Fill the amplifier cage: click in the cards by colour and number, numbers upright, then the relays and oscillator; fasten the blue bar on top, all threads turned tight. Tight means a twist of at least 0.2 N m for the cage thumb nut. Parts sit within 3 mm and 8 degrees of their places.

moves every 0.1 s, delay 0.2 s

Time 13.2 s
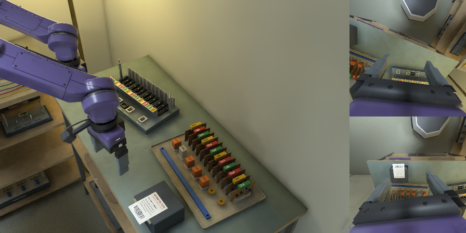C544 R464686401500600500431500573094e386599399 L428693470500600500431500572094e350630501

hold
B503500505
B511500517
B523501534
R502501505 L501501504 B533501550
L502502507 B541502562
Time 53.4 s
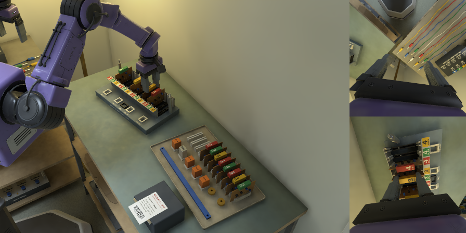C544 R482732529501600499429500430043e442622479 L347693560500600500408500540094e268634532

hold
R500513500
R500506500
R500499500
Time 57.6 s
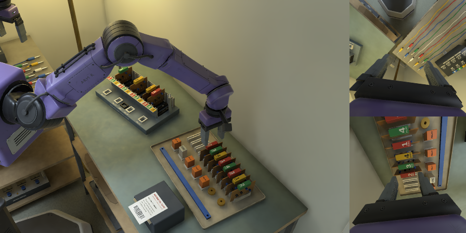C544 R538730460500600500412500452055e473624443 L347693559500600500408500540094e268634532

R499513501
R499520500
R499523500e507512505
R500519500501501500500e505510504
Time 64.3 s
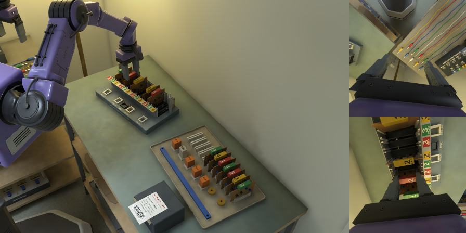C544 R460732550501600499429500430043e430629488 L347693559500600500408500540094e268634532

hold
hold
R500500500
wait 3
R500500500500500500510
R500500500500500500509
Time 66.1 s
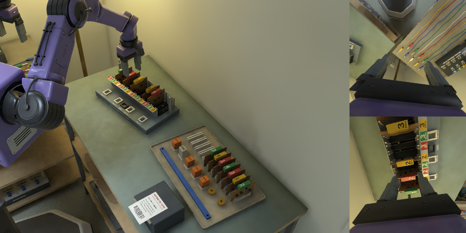C544 R464723547501600500429500430052e431622483 L347693560500600500408500540094e268634532

R545496445500505500500e518482475
R545501444499505500500
R545504443499505500500
R545506444500505500500
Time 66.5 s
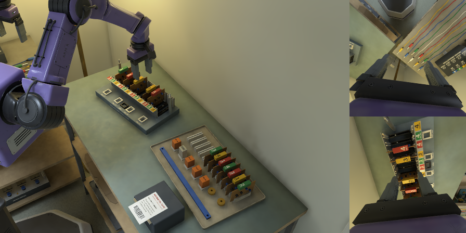C544 R475719533500600500426500433052e436616476 L347693559500600500408500540094e268634532

R546507443500506500503
R546508443500506500500
R546507444499507500500e525499479
R545507444499506500500e524501479
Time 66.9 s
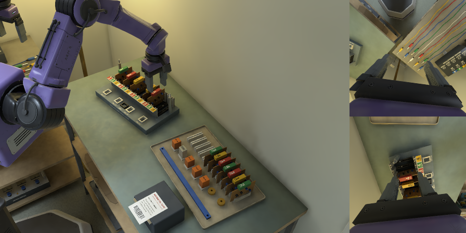C544 R492721513500600500422500438055e446613466 L347693559500600500408500540094e268634532

R545507444499506499500e525503479
R545507444500506499500e526505477
R546507444500506500500e527506476
R546507444500506500500
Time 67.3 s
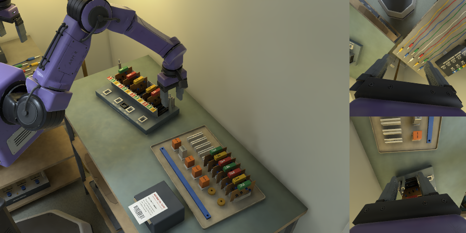C544 R506723495500600500418500443055e454614459 L347693560500600500408500540094e268634532

R546507443500506500500
R546507443500505499500
R545507443500505499500
R544507445
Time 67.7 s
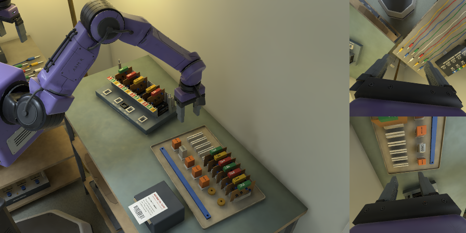C544 R521725478499600500414500449055e463617451 L347693559500600500408500540094e268634532

R542508448499503500500
R535510457
R527511467
R516509479
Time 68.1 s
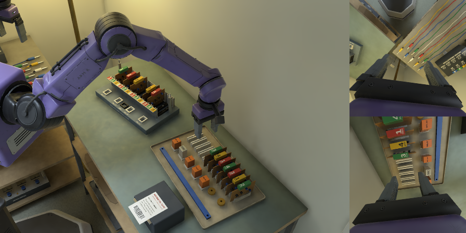C544 R535728461500600500412500452055e472623443 L347693559500600500408500540094e268634532

R508505489
hold
hold
hold
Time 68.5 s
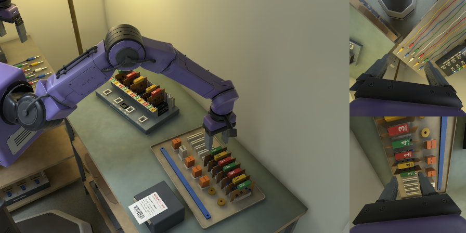C544 R541730454499600500412499453055e475626440 L348693559500600500408500540094e268634532

hold
R500509500
R500517500
R500523500
R500522500
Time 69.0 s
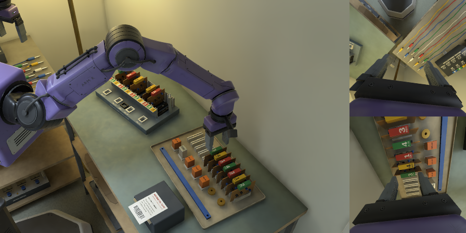C544 R541732454500600500412500453055e475627440 L347693559500600500408500540094e268634532

R500515500
hold
hold
R499500500501500500475
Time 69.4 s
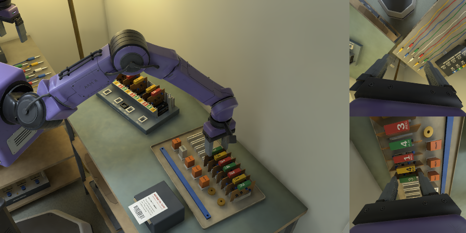C544 R541738454499600499412499453055e477630441 L348693559500600500408500540094e268634532

hold
R500500500
hold
hold
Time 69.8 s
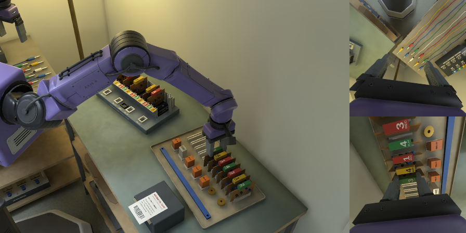C544 R541738454500600500412500453043e477630440 L347693559500600500408500540094e268634532

hold
R500490500
R500480501e492489503
R496470505e487482505
R490467512e483479507
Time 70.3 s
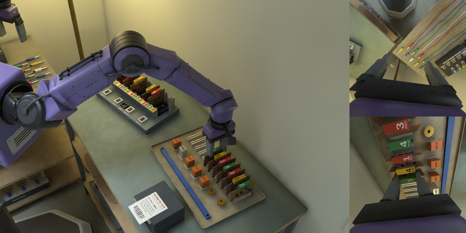C544 R541737454500600500412500453043e477629440 L348693559500600500408500540094e268634532

R480466525500499500500
R471468537499498500500
R463470547499497500500
R458472553500496500500
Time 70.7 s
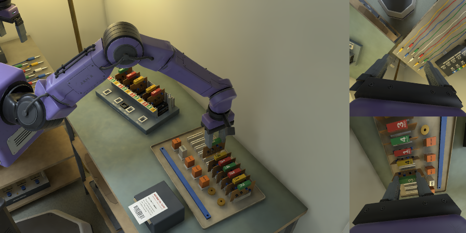C544 R537727458500600501412500452043e470621443 L347693559500600500408500540094e268634532

R455473555500495500500
R455474556500494501500
R455474556500493501500
R455474556500493501500
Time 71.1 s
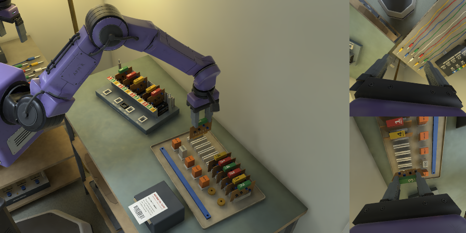C544 R524718475501600500414501448043e459613450 L347693560500600500408500540094e268634532

R455474556500492500500e466487519
R455474556500492500500e467489519
R455474556500492500500e469492519
R455474556500492501500e471494517
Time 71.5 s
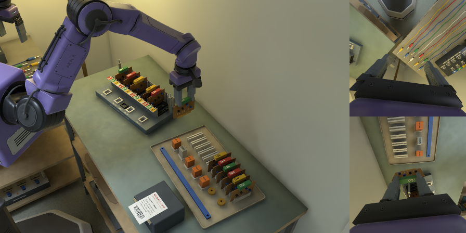C544 R510710492500600500419500442043e449609456 L348693559500600500408500540094e268634532

R455475557501493501500
R455478557501493501500
R454485558500494501500
R455494557500494500500
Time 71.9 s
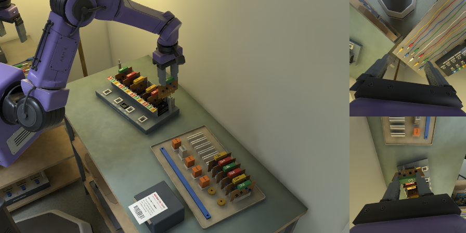C544 R496702510500600500424500435043e440607461 L347693559500600500408500540094e268634532

R460511550500495500500
R468527540
R479535526
R489534514e499514518
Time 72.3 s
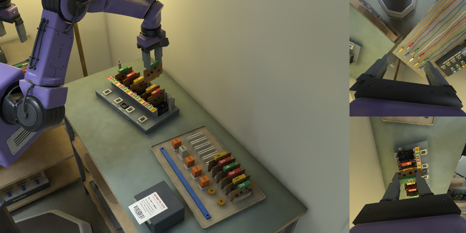C544 R482701527500600499428500430043e435610469 L347693560500600500408500540094e268634532

R495524506
hold
hold
hold
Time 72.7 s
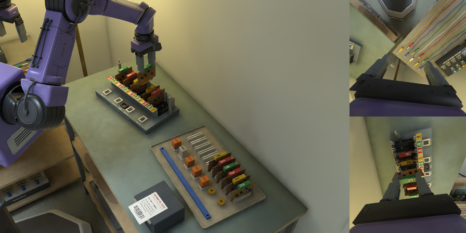C544 R478711533500600500429500430043e435614474 L348693560500600500408500540094e268634532

hold
hold
R501510499
R501520499
R500528499
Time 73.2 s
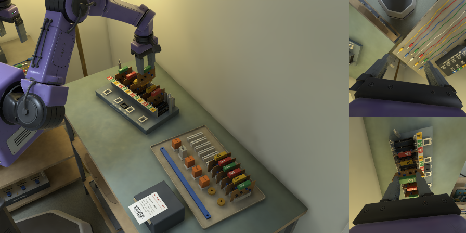C544 R478711533500600500429500430043e435614474 L347693559500600500408500540094e268634532

R500531500
R500529500
R500525500
R500522500
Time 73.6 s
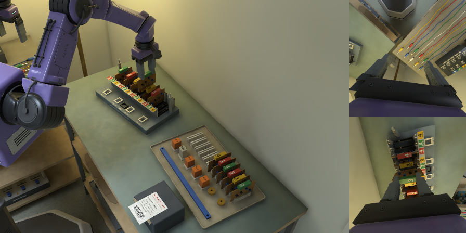C544 R478720532500600500429500430043e437618477 L347693559500600500408500540094e268634532

R500521500
R500520500
R500519500
R500518499
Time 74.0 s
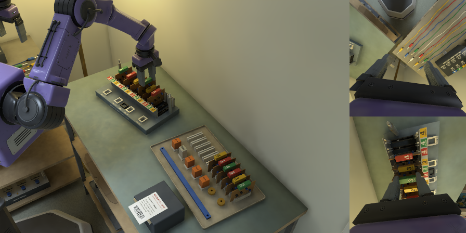C544 R478727532500600500429500430043e438621479 L347693559500600500408500540094e268634532

R500517499
R500515500500500499500
R500514500
hold
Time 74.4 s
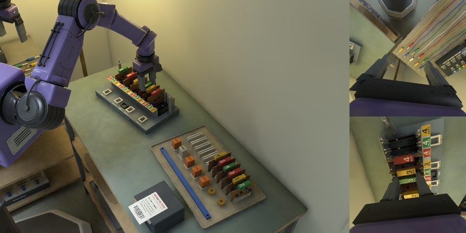C544 R478732532500600500429500430043e439624481 L347693559500600500408500540094e268634532

hold
R501506499e497501502
R501499499e495498500
R500498499
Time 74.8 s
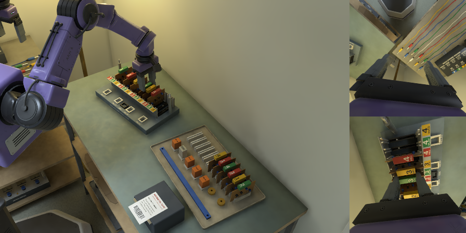C544 R478732533501600500429500430043e439624481 L347693559500600500408500540094e268634532

hold
hold
hold
hold
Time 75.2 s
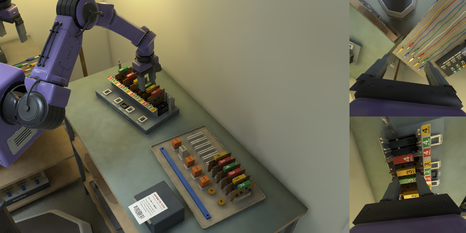C544 R478732533501600500429500430043e438623481 L347693560500600500408500540094e268634532

R500498499500500500510
R500498499500500500509
hold
R500499500
R501498500
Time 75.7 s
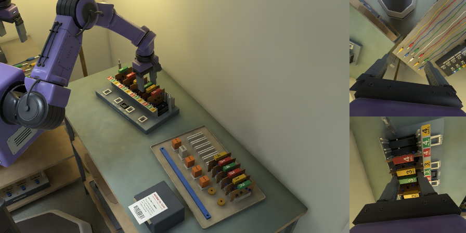C544 R478731532501600500429500430052e438623481 L347693560500600500408500540094e268634532

R501490500
R503479496
R511470486
R521467473500501500500
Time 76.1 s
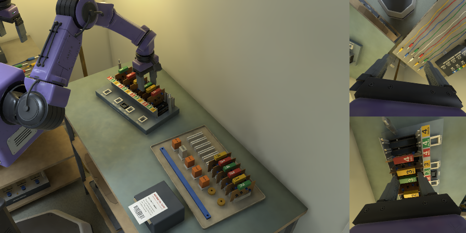C544 R478730532501600500429500430052e438622480 L348693560500600500408500540094e268634532

R531474459500502501500
R539484449500504501500
R544494443500505501500
R545501441500506500500e522492475
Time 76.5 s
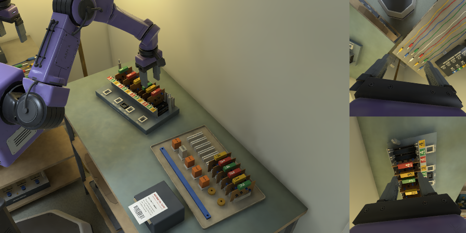C544 R485720524501600500428500431052e441615472 L347693559500600500408500540094e268634532

R545505440500506500500e523496477
R545507440499507500503
R545508440499507500500
R546508440499507500500
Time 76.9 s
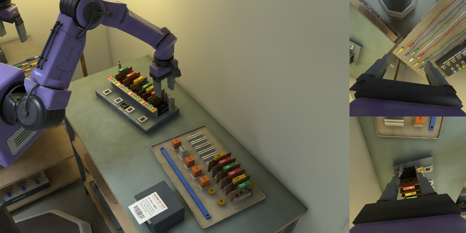C544 R499720506500600500424500436052e449613464 L347693559500600500408500540094e268634532

R546509440500507500500
R546509440500507500500
R545509440500507500500
R545508440500507499500
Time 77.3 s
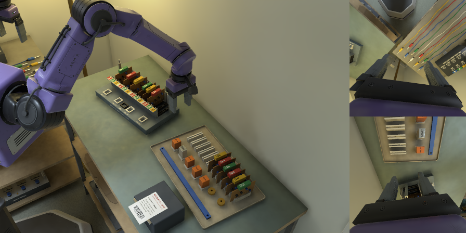C544 R514723487499600500419500442055e458615455 L347693559500600500408500540094e268634532

R545509440500506499500e527515476
R545509441500506499500
R545509442500505500500
R542509445499504500500
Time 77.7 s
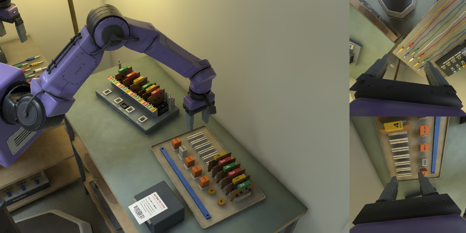C544 R528726468500600501415500448055e467619447 L347693559500600500408500540094e268634532

R534511455
R525512466
R515509480
R507505491500500499500
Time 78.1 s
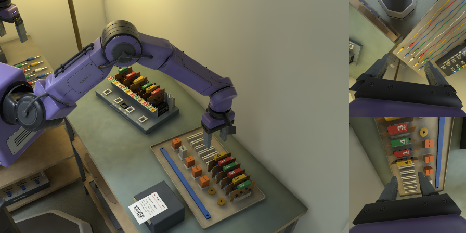C544 R541729452499600500413499451055e475626440 L348693559500600500408500540094e268634532

R502501497
hold
hold
hold
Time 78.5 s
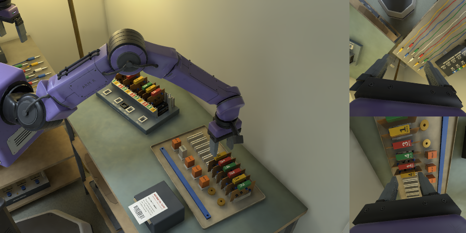C544 R544731448500600500413500451055e476627438 L347693559500600500408500540094e268634532

R500509501
R500517501500501500500
R499523500
R500522500
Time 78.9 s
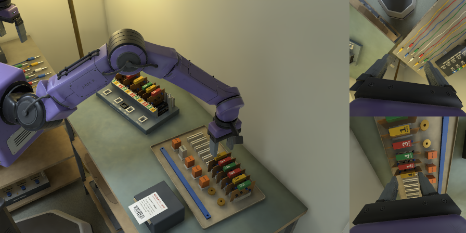C544 R544732448500600500413500452055e477628438 L347693559500600500408500540094e268634532

R500515500
R500508500
hold
R499500500500500500475
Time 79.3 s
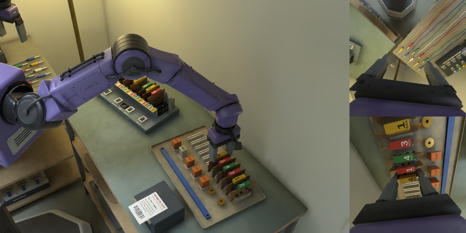C544 R544738448500600500412500452055e478631439 L348693559500600500408500540094e268634532

hold
hold
R500500500
hold
hold
